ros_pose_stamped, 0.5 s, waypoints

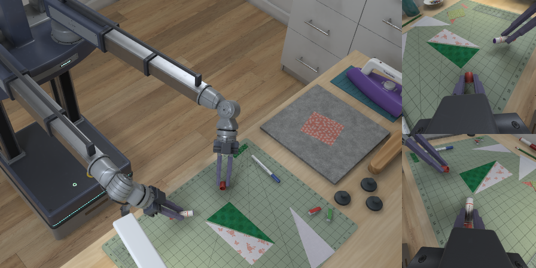R 948 -35 42, 41 56 -72, 81 -59 0, 18. L 956 150 42, 47 -51 -72, -73 -68 0, 19. Camera 1532 -551 1348, -45 46 -76, 69 73 3
right_pose: {position: {x: 0.9481, y: -0.0350, z: 0.0418}, orientation: {x: -0.825, y: -0.422, z: -0.334, w: 0.170}}
right_gripper: {position: 0.0177}
left_pose: {position: {x: 0.9563, y: 0.1495, z: 0.0417}, orientation: {x: 0.850, y: -0.370, z: 0.343, w: 0.152}}
left_gripper: {position: 0.0194}

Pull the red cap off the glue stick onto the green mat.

right_pose: {position: {x: 0.9481, y: -0.0352, z: 0.0418}, orientation: {x: -0.825, y: -0.422, z: -0.334, w: 0.170}}
right_gripper: {position: 0.0000}
left_pose: {position: {x: 0.9592, y: 0.1466, z: 0.0337}, orientation: {x: 0.859, y: -0.373, z: 0.320, w: 0.143}}
left_gripper: {position: 0.0000}
